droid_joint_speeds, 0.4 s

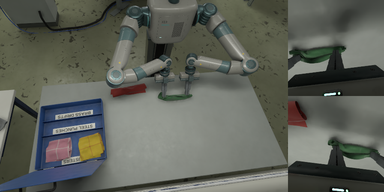R joints 80 24 -103 139 46 -97 -66, 473 -68 924, 47 2 -88, -3 100 0, 2. L joints 78 29 -101 141 45 -98 -69, 474 101 924, 47 0 -88, 0 100 0, 2. Torso joints 748. Base. Camera 1030 -316 2045, -45 8 -89, 11 99 4

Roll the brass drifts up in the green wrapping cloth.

[-0.10, -0.09, -0.15, 0.09, -0.32, -0.23, 0.19, 1.00, -0.10, -0.08, -0.16, 0.11, -0.36, -0.21, 0.15, 1.00, 0.000, 0.000, 0.000, 0.000]
